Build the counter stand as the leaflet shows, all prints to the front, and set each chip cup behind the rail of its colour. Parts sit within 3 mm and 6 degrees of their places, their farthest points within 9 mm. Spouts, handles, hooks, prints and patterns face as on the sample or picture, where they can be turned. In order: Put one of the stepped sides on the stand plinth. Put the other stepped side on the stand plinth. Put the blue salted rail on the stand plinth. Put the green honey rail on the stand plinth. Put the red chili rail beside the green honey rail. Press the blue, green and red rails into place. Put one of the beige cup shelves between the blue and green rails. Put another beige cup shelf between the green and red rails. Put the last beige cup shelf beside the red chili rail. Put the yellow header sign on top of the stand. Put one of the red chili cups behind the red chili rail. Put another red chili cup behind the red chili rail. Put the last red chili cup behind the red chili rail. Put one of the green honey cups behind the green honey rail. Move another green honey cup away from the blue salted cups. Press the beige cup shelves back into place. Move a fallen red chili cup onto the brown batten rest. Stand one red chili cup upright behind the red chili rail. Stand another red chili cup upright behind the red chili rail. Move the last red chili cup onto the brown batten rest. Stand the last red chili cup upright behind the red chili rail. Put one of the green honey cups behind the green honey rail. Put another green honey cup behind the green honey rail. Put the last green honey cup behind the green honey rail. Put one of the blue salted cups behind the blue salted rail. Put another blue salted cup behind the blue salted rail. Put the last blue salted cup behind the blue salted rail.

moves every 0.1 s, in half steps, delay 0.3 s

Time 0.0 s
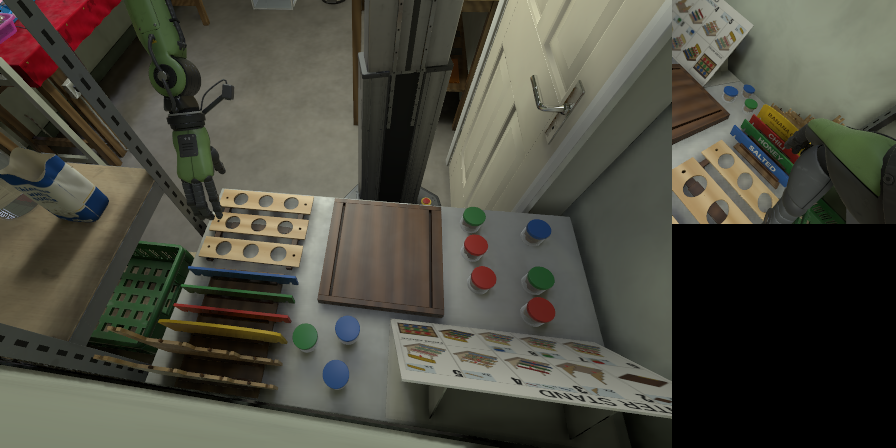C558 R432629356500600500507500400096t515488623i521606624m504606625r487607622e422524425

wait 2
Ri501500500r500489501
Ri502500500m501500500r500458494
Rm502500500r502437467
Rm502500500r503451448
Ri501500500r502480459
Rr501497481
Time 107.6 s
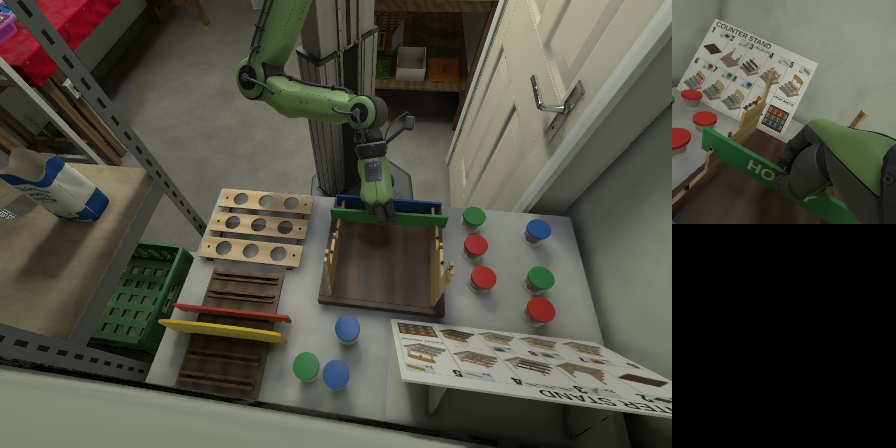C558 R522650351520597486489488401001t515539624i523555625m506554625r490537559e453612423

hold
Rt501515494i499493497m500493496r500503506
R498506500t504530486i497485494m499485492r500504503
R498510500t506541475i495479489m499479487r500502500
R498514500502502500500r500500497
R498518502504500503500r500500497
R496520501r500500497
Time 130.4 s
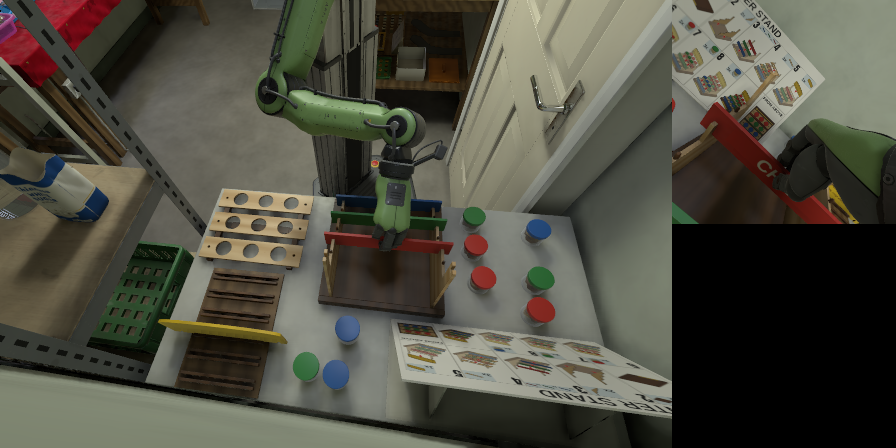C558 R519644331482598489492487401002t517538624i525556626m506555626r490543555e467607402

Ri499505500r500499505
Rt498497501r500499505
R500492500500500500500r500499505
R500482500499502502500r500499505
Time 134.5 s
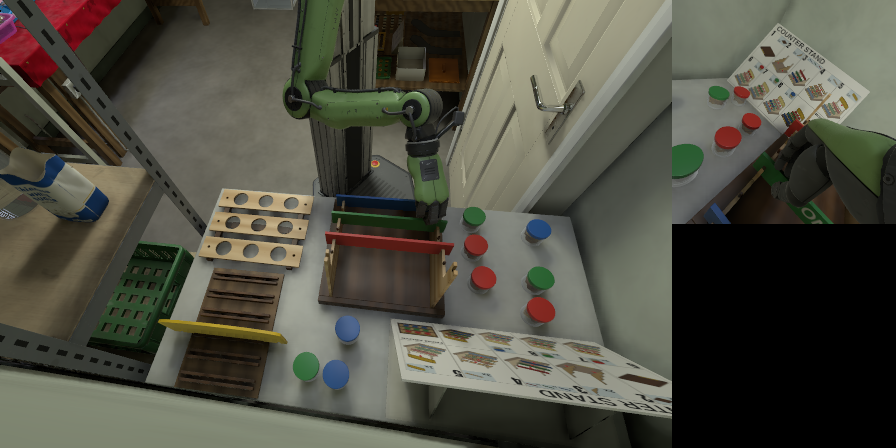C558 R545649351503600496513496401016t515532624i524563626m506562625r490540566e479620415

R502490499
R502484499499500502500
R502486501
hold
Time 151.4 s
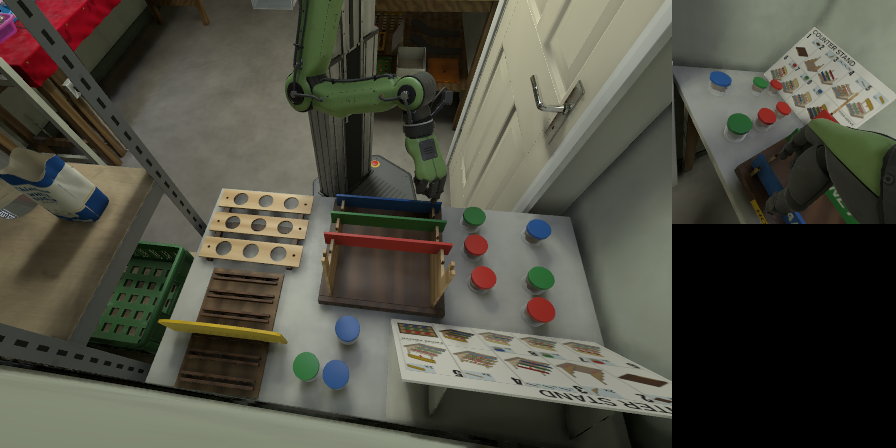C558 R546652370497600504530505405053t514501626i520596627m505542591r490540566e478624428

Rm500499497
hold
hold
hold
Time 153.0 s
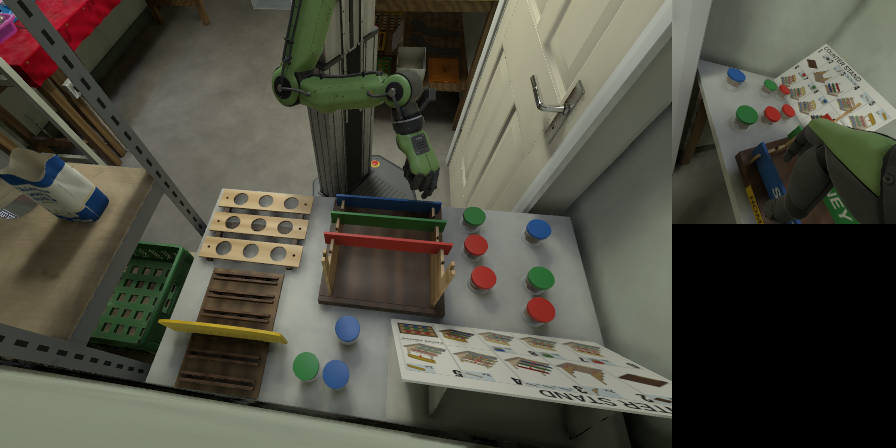C558 R539653374491599494549499413031t515515625i515578625m506543574r490540566e467620431

R459514529492468516500t502526494i503472493m500500497r500500497
R460516527492468516500t500499500i500502500m500501500r500500501
R460518527494470515500t499490502i498513502m500500501r500500502
R460520527495470517500m500500502
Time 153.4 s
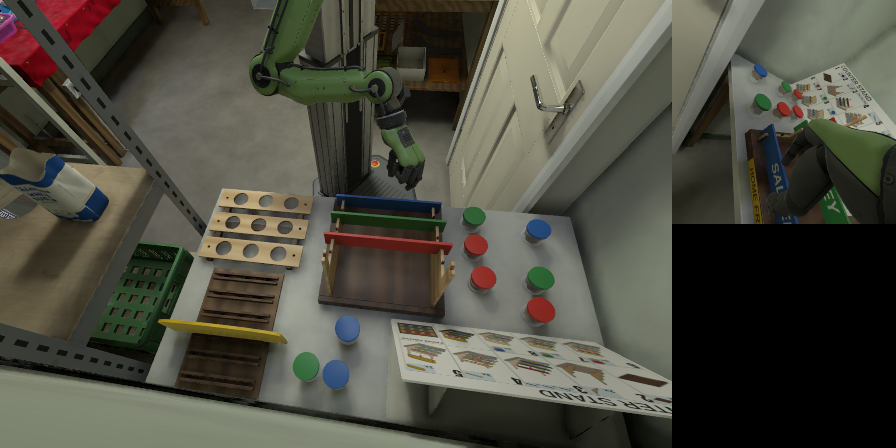C558 R531655379482597484567500426012t516527623i517564623m506543573r490540565e455614434

R460524525495470517500
R463524521496472515500
R468522521498476514500
R476514514499484510500
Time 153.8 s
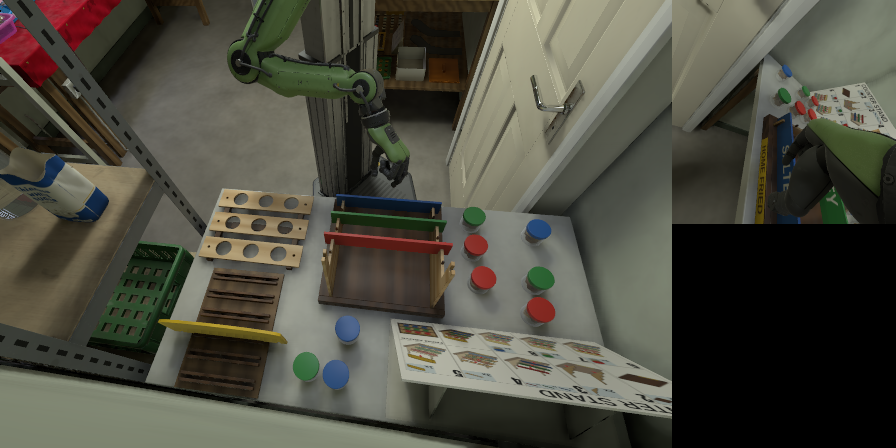C558 R522659384475594475582506443027t515518624i515576625m506543574r490540566e445606435

R485510511498490506500
R493506504499494504500
hold
hold
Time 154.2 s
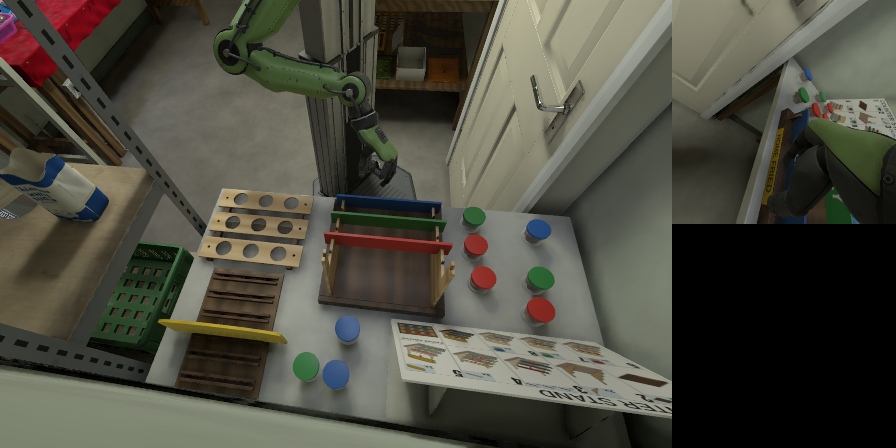C558 R516662387472591470588512454028t515517625i515576625m506543574r490540566e440601436

hold
R499494502
R499482502e500482500
R500464500e500466500
R502452501e501454498
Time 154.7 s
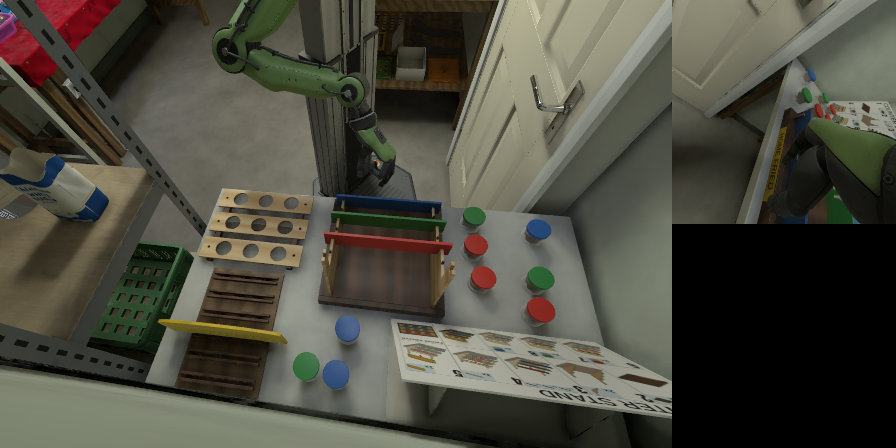C558 R516662387471591470588513455028t515517625i515576625m506543574r490540566e440601436

R502446501e498452493
R500450500e497454495
R500460500e501458502
R500476500e505470512
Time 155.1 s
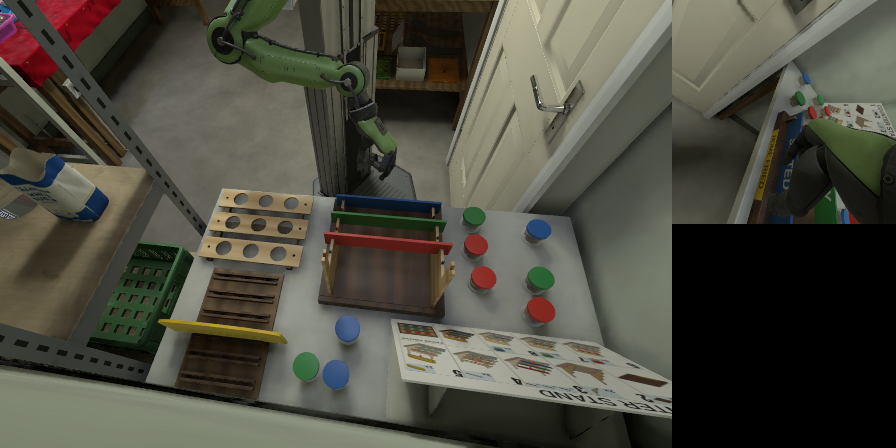C558 R516653387471591470588513455028t515517625i515576625m506543574r490540566e440592435

hold
hold
hold
hold
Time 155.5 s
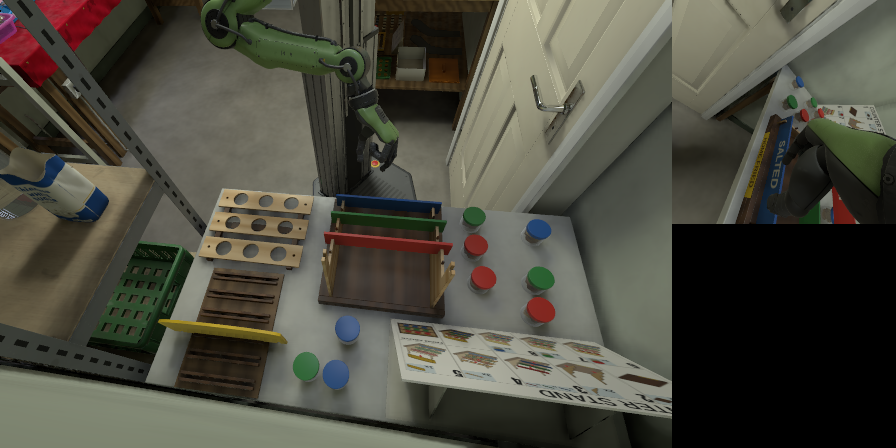C558 R516647387471591470588513455028t515517625i515576625m506543574r490540566e440586437

hold
B500500502
B500500511
B500500524
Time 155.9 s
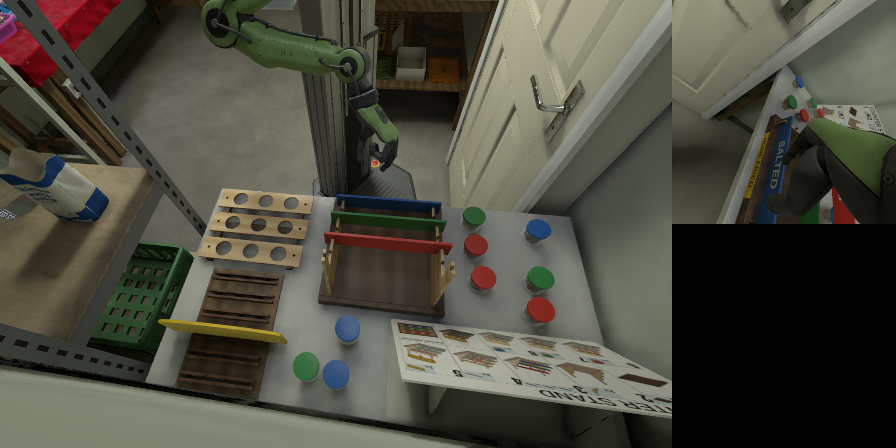C558 R516647387471591470588513455028t515517625i515576625m506543574r490540566e440586436

B500500539
R502500499 B500500550
B500500560
R502500501 B500500569
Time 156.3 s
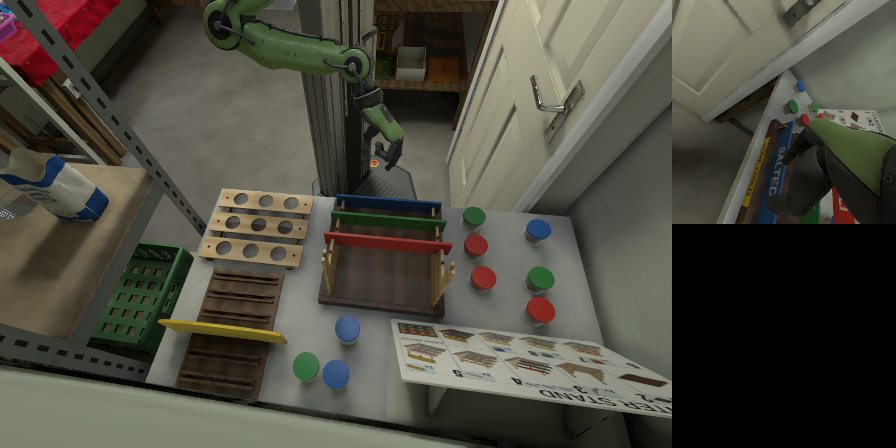C558 R522647387473591468591513460028t515517625i515576625m506543574r490540566e444586432

B500500575
R502500501 B500500578
B500500578
B501500578
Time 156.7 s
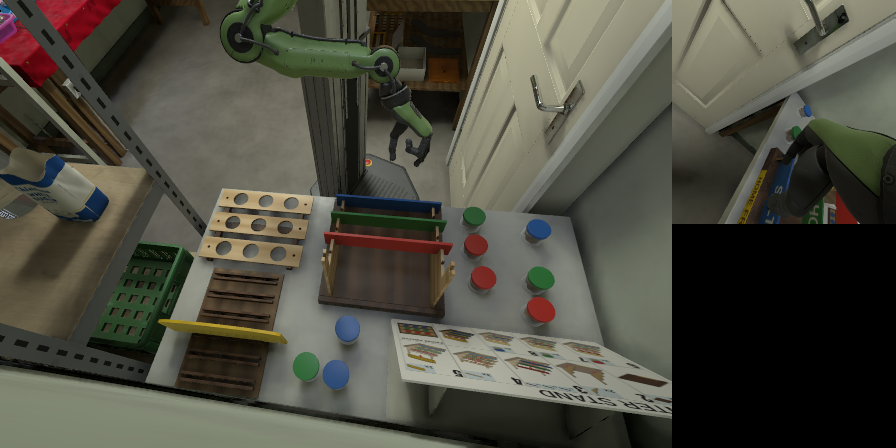C558 R542647390480591464597513478028t515517625i515576625m506543574r490540566e456587419

B501500574
B500500568
B500500559
B500500549
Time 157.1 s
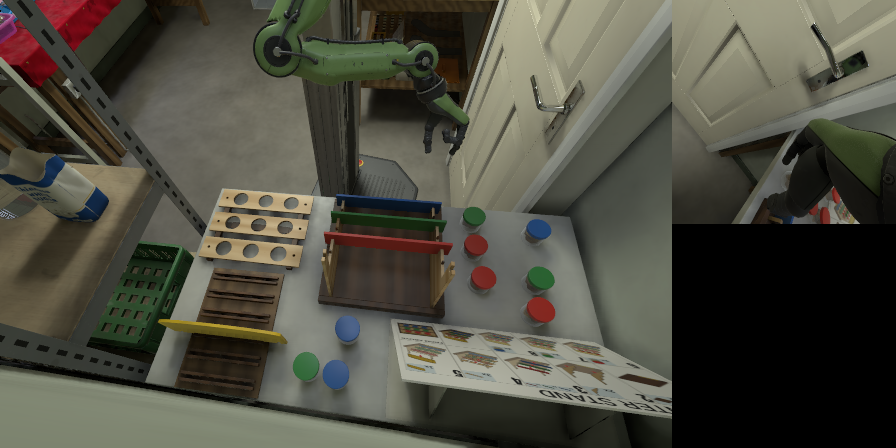C558 R564647397488591460599513500028t515517625i515576625m506543574r490540566e474587407

B500500536
B500500523
R497500500
B495500501
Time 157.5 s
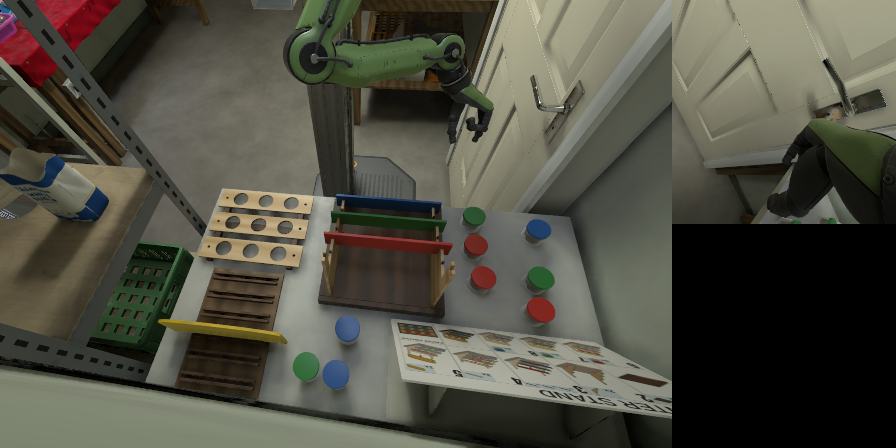C558 R577647405494591459598513515028t515517625i515576625m506543574r490540566e487587401

B486500499
R497498500 B474500499
B463500498
B453500497
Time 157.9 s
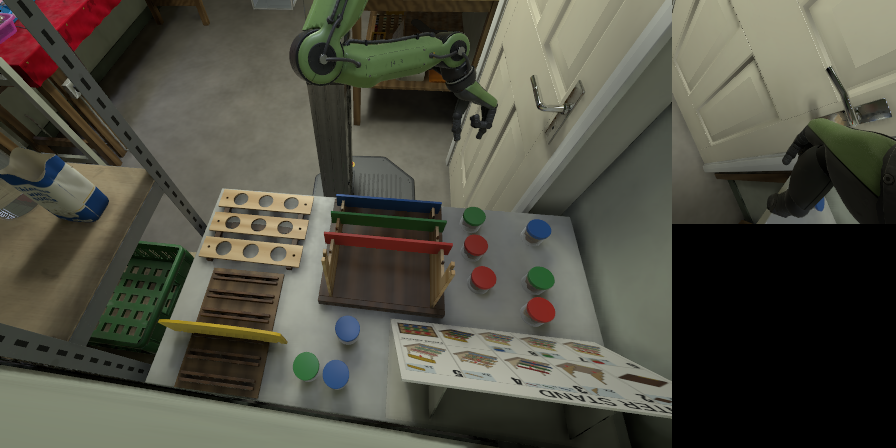C558 R577647406495591459598513517028t515517625i515576625m506543574r490540566e486586400

B446500498
B439500498
B435500498
B431500499
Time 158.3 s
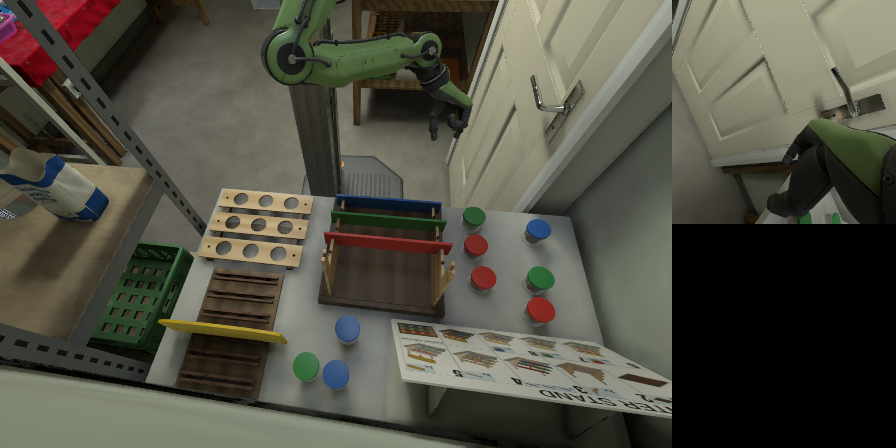C558 R558647408495591459598513517028t515517625i515576625m506543574r490540566e468586402

B430500499
B430500499
B432500499
B436500500
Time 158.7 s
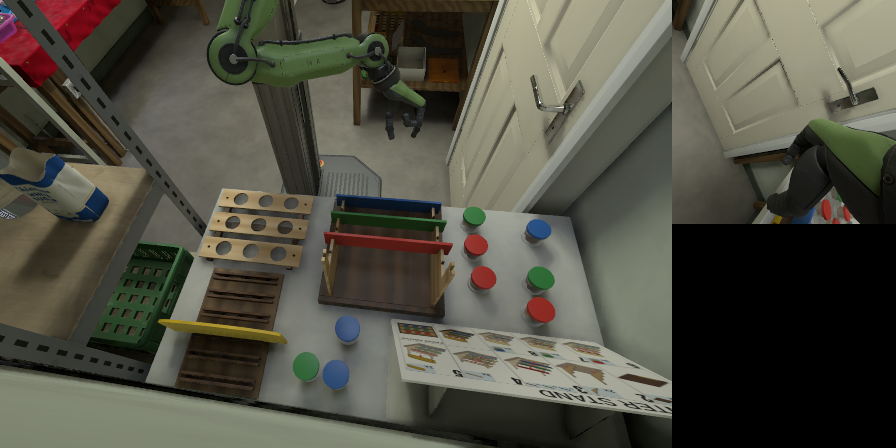C558 R530647411495591459598513516028t515517625i515576625m506543574r490540566e440586405

B442500500
B450500500
B458500500
B468500500
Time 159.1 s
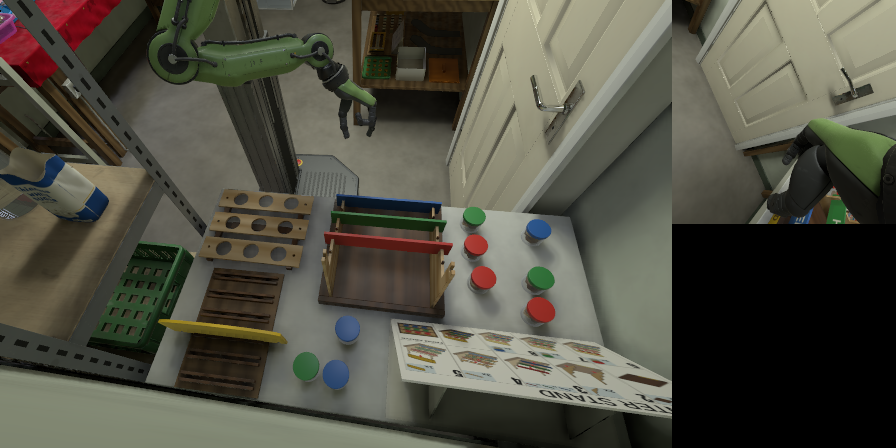C558 R503647413495591459598513516028t515517625i515576625m506543574r490540566e413586408

B478500500
B489500500
B497500496
B501500485
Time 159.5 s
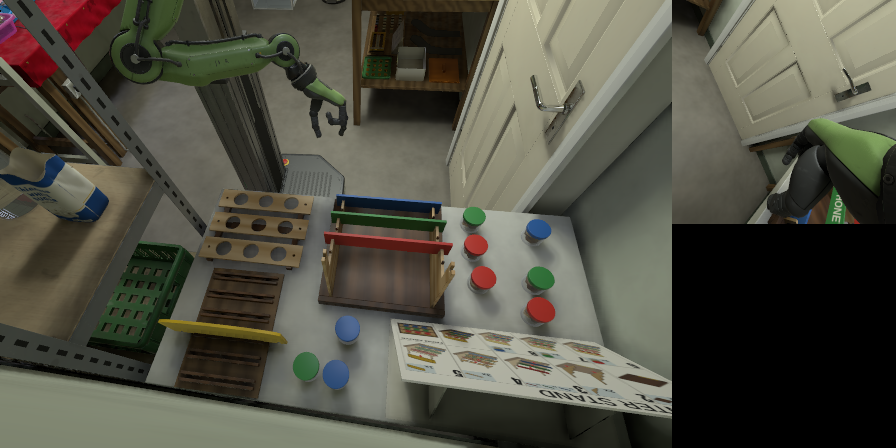C558 R488647415495591459598512516028t515517625i515576625m506543574r490540566e398586409

B501500470
R497500500 B500500455
B499500443
B499500433
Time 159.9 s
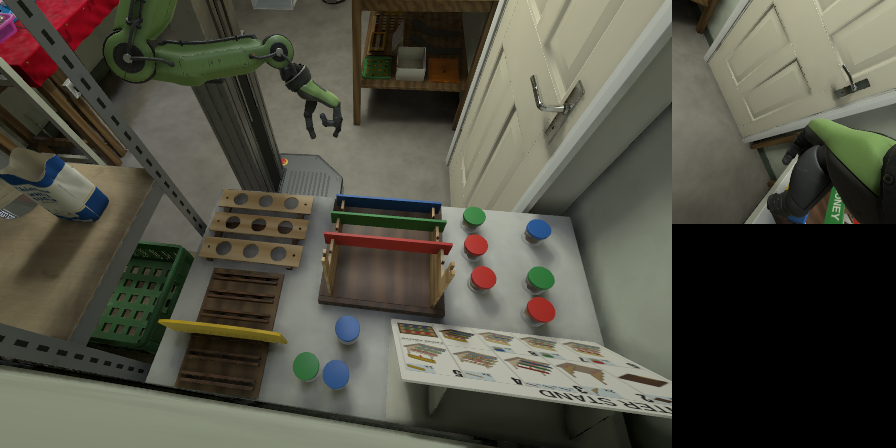C558 R485647412493591459598513512028t515517625i515576625m506543574r490540566e394586411

R499500499 B500500427
B500500424
B500500425
B500500428
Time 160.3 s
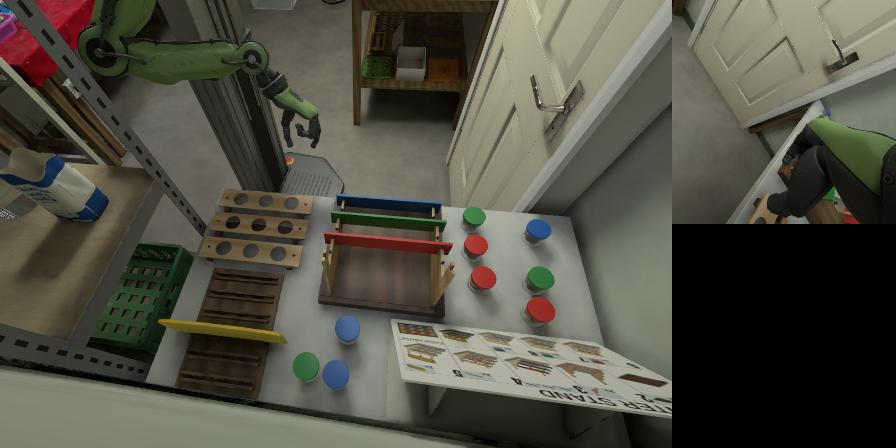C558 R467647404486591461599513494028t515517625i515576625m506543574r490540566e378586418

B500500436
B500500446
B500500459
B500500472
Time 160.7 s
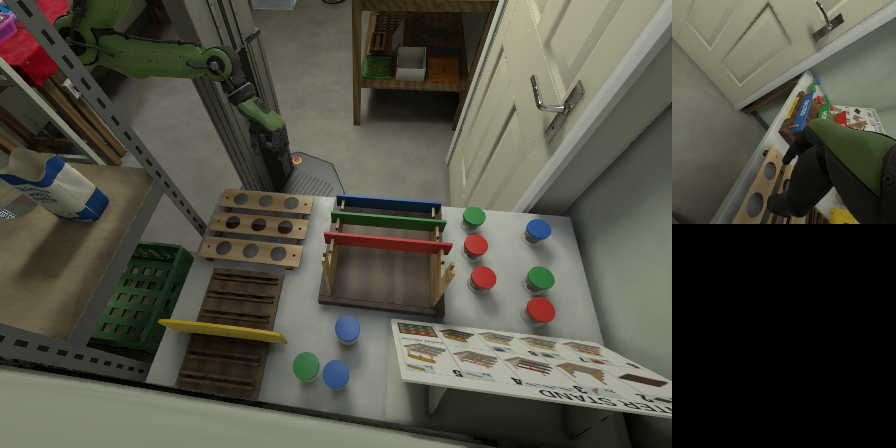C558 R446647398478591465596513473028t515517625i515576625m506543574r490540566e362586430

R504500502 B500500487
hold
hold
hold
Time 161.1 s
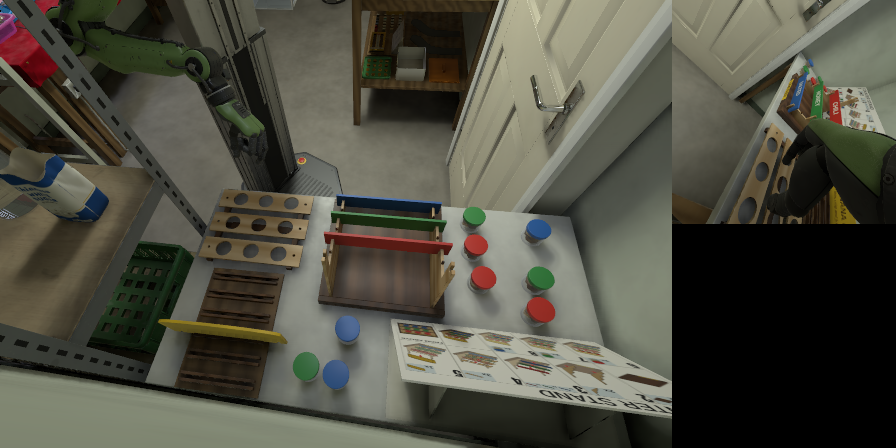C558 R437647397475591467593513465028t515517625i515576625m506543574r490540566e356586437

hold
hold
R495510496500496500500
R491522490497494501500
R485540479496488500500
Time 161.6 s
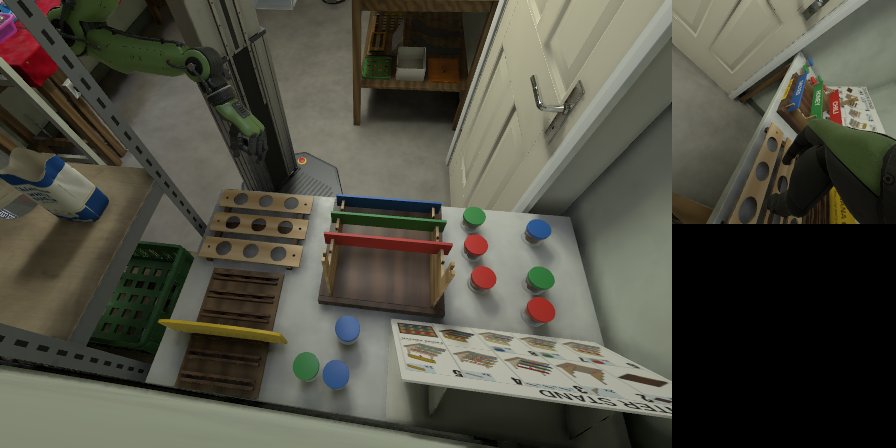C558 R438647397475591467593513465028t515517625i515576625m506543574r490540566e357586437

R484552470494484498500
R486562465491482495500
R491564462490482492500
R498560467489484489500
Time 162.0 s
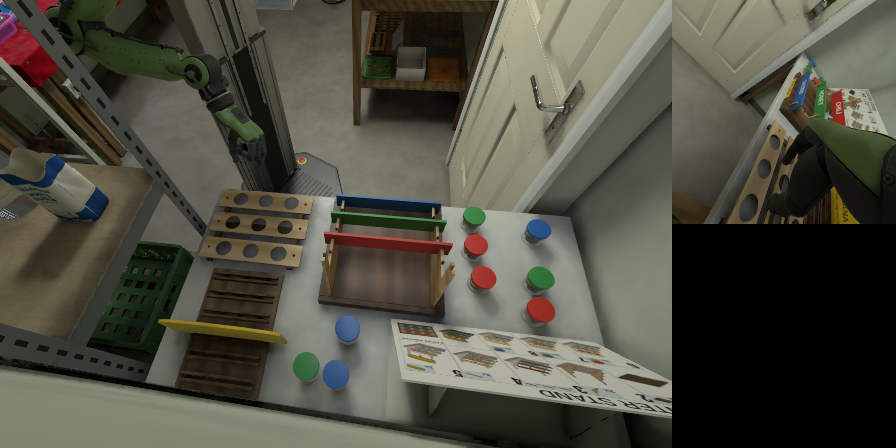C558 R435653394477590463595512471028t515517625i515576625m506543574r490540566e355584436

R502550473490488487500
R503536482493492491500
R502524490496494494500
R501512496497498497500
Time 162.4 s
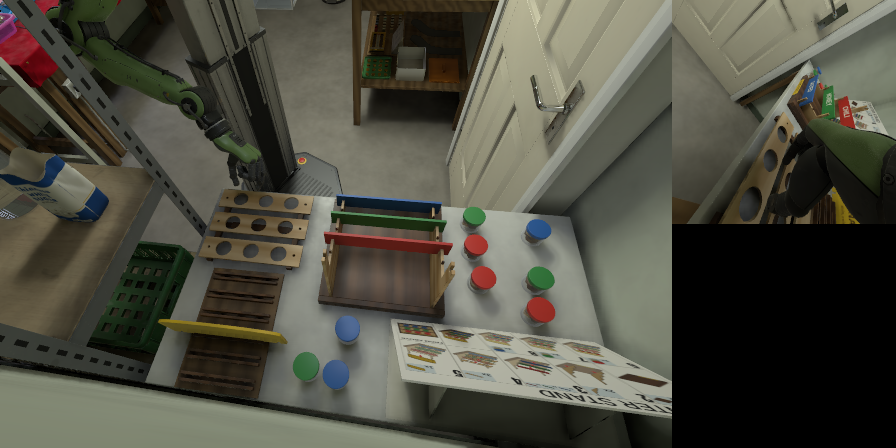C558 R434666386487589455598505482028t515517625i515576625m506543574r490540566e358587438

hold
hold
R502498501500500500500
hold
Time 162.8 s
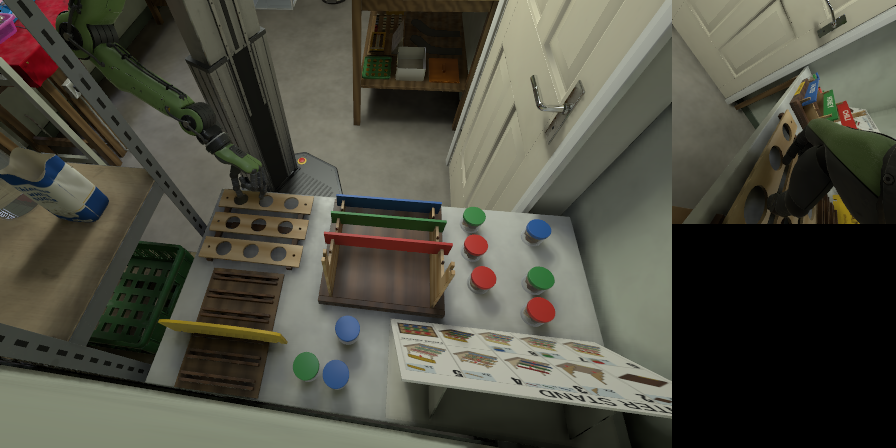C558 R435670384492588452599500485028t515517625i515576625m506543574r490540566e359589439

R500500500
R500502500
R499514502
R501526503498500499500
R501530503
R502526501497500501500
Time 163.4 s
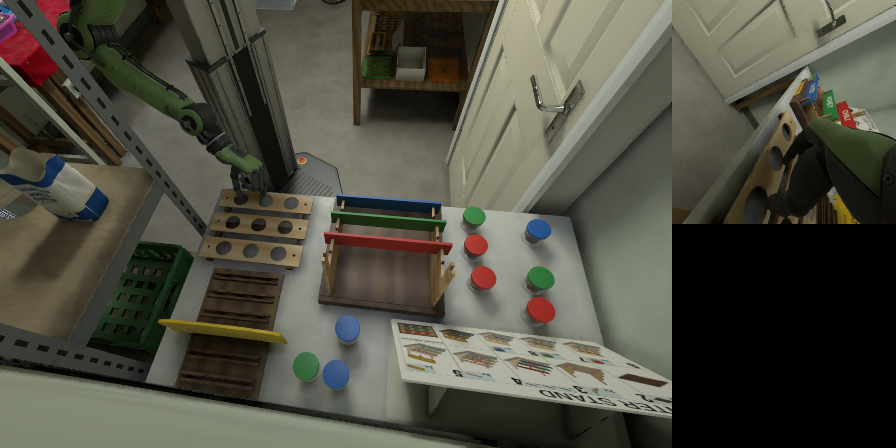C558 R435671384492587452599500485028t515517625i515576625m506543574r490540566e359590439

R499516502
R500506500
hold
hold
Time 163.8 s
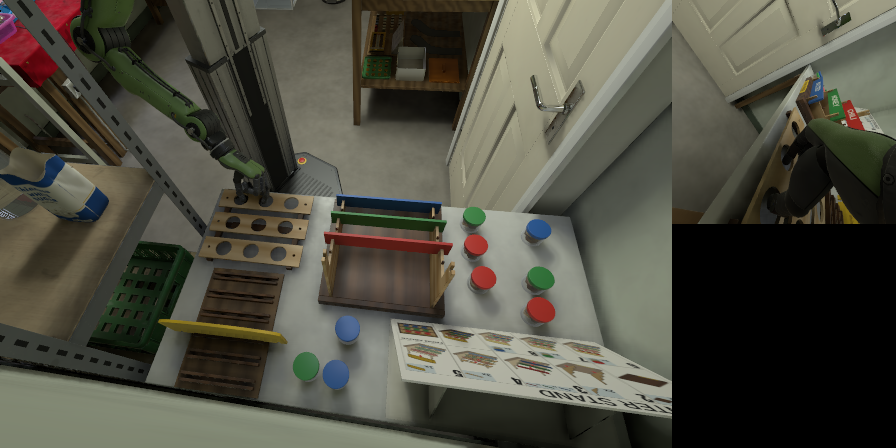C558 R435676385492587451599500485028t515517625i515576625m506543574r490540566e363593443

Rt500506500i500496500
Rt500507500
Rt500506500i500496500
Rt500505500i500496500
Rt500504500i500496500
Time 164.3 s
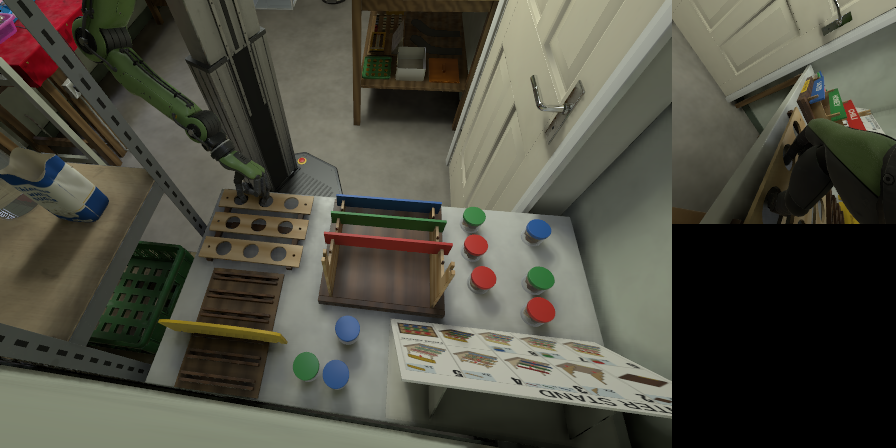C558 R435676384492587451599500485022t515521625i515574625m506543574r490540566e363593443

Rt500505500i500496500
Rt500505500i500496500
Rt500502499i500499500
Rt501506498i501494499m500500498r500500498
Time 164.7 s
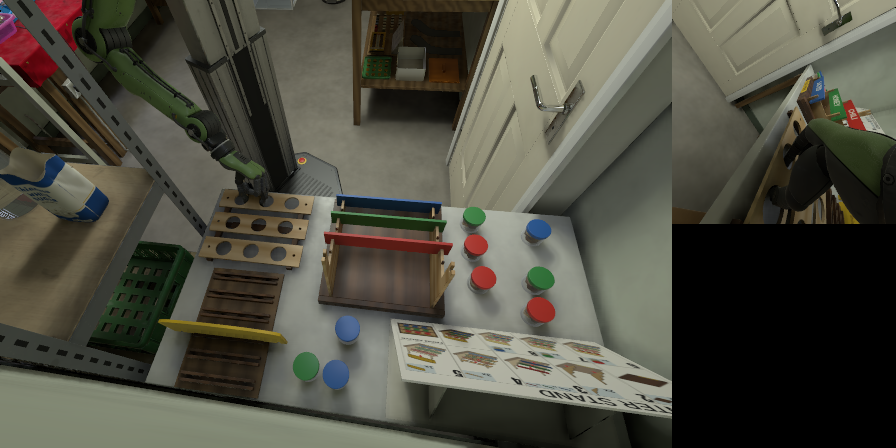C558 R435676384492587451599500485016t515526625i515570625m506543574r490540566e363593442

Rt501511497i501489497m500500497r500500497
Rt501512497i501487497m500500497r500500497
Rt501512497m500500497r500500497
Rm500500497r500500497
Ri502488497m500500497r500500497
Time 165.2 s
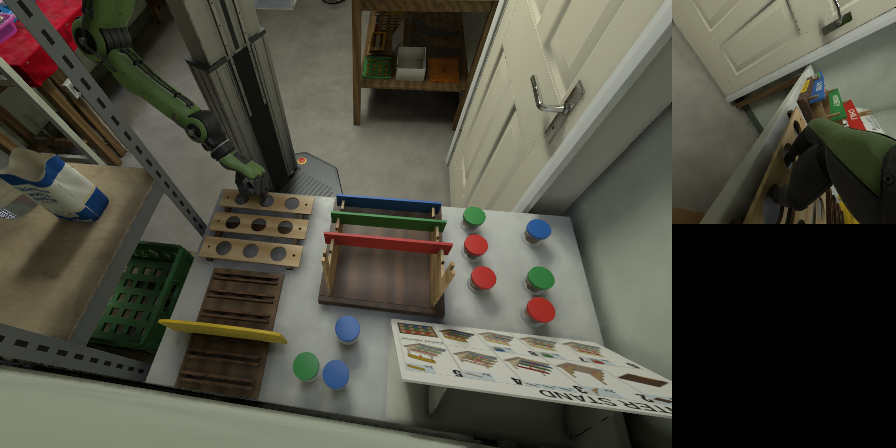C558 R435676384492587451599500485013t515528624i515569625m506544571r490540563e363593442

Rm500500497r500500497
Rr500498499
Rm500500498r500498499
Rr500498499
hold
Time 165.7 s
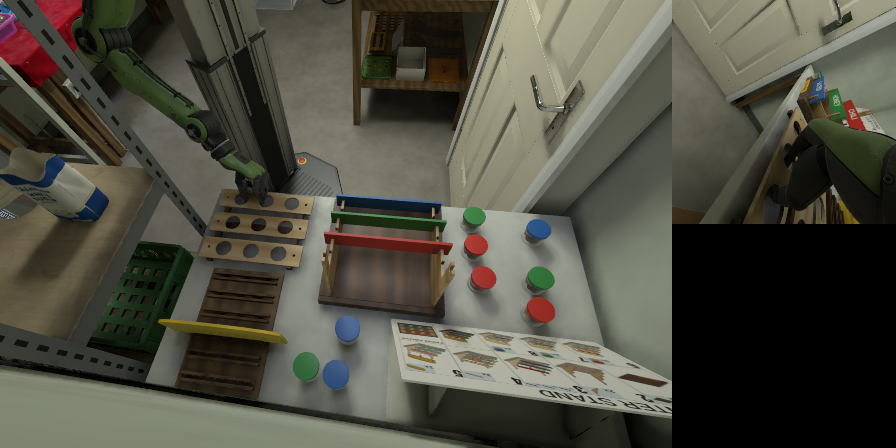C558 R435676384492587451599500485013t515528624i515569625m506544567r490540559e363593442

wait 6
R500494500
R500486500
R500482500
R501484503501500498500
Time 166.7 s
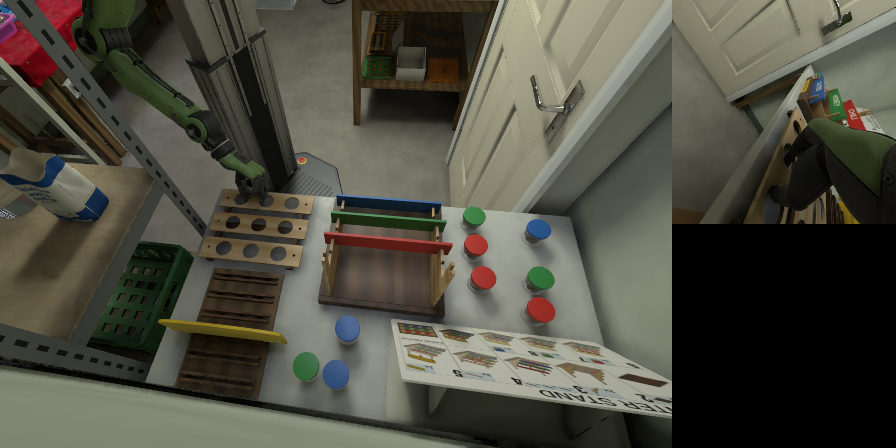C558 R435676384492587451599500485013t515528624i515569625m506544566r490538558e362593442

R499490502
R500496500500500500500
hold
hold
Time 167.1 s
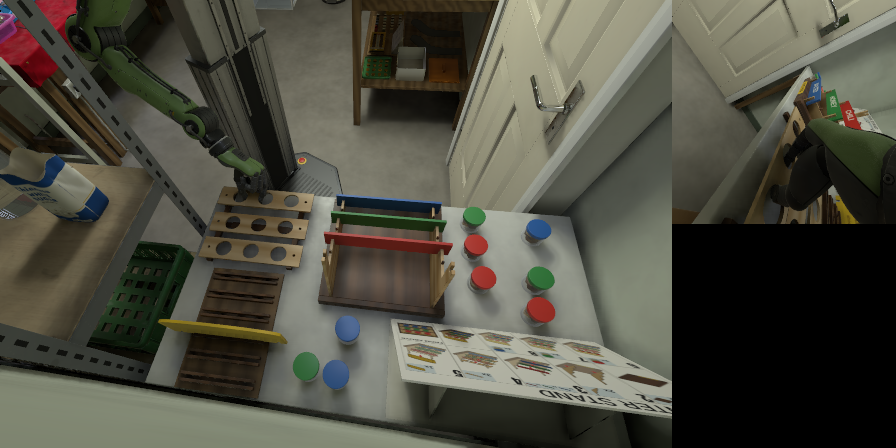C558 R435673385493587452599500485013t515528624i515569625m506544566r490538558e361591441

hold
R511490498500500496500
R526480493499502491500
R548468486499504487500
R565460482498506482500
